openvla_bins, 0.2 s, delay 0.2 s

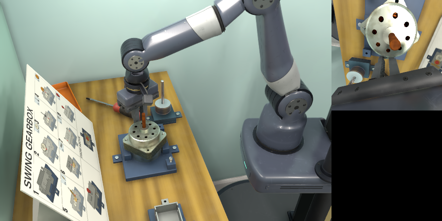R -75 30 1081, 2 77 64, -77 42 -48, 13. Base. Camera 791, -1 -77 -63

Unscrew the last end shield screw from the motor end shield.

130 128 128 130 183 173 57 128 128 128
